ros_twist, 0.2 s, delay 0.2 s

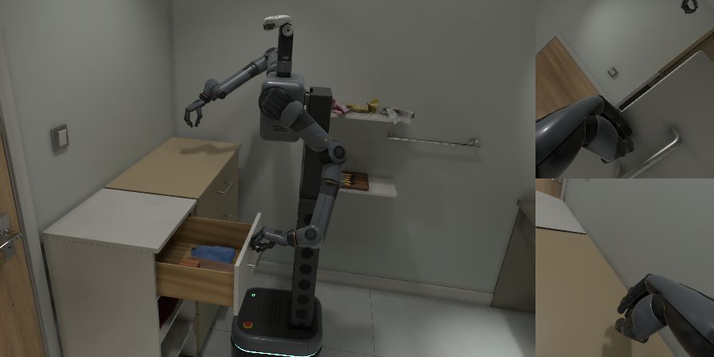R 522 -350 1132, 0 1 -100, 94 33 1, 8, tips 17 35 123, 25 59 124, 6 59 124, -14 59 120. L 92 413 888, 62 -5 -78, -78 6 -63, 4, tips 17 -36 123, 24 -58 124, 6 -54 123, -13 -40 67. Base. Camera -29 1776 1735, 6 -92 -38, -100 -9 5

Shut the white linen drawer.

right_twist: {linear: {x: 0.000, y: 0.000, z: 0.000}, angular: {x: 0.00, y: 0.00, z: 0.00}}
right_gripper: {position: 0.008}
right_thumb: {thumb_x: 0.000, thumb_y: 0.000, thumb_z: 0.000}
right_index: {index_x: 0.000, index_y: 0.000, index_z: 0.000}
right_middle: {middle_x: 0.000, middle_y: 0.000, middle_z: 0.000}
right_ring: {ring_x: 0.000, ring_y: 0.000, ring_z: 0.000}
left_twist: {linear: {x: 0.053, y: -0.005, z: 0.000}, angular: {x: 0.01, y: -0.05, z: -0.02}}
left_gripper: {position: 0.008}
left_thumb: {thumb_x: 0.000, thumb_y: 0.000, thumb_z: 0.000}
left_index: {index_x: 0.000, index_y: 0.000, index_z: 0.000}
left_middle: {middle_x: 0.000, middle_y: 0.000, middle_z: 0.000}
left_ring: {ring_x: 0.000, ring_y: 0.000, ring_z: 0.000}
cmd_vel: {linear: {x: 0.000, y: 0.000}, angular: {z: 0.00}}
